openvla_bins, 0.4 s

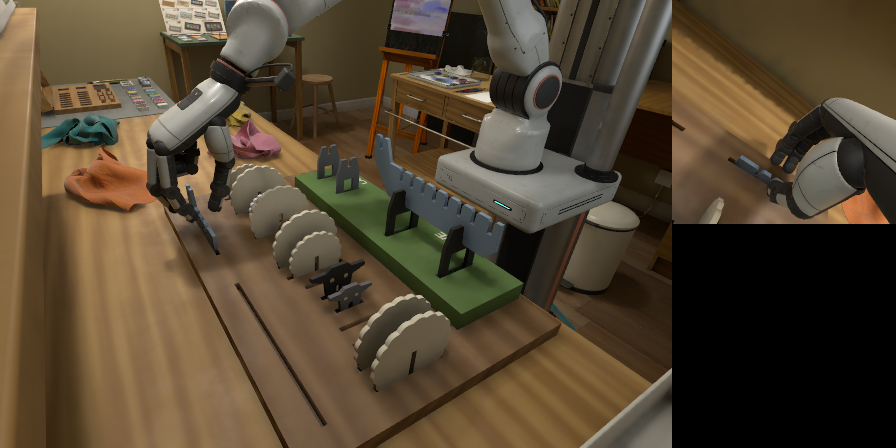R -221 -32 670, -2 85 53, -85 27 -46, 20, tips 21 46 176, 34 87 178, 9 87 178, -14 57 94, -30 55 85. Camera 405, 3 -85 -52

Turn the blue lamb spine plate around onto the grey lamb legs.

125 143 138 128 128 128 37 128 128 128 128 128 128 128 128 128 128 128 128 128 128 128
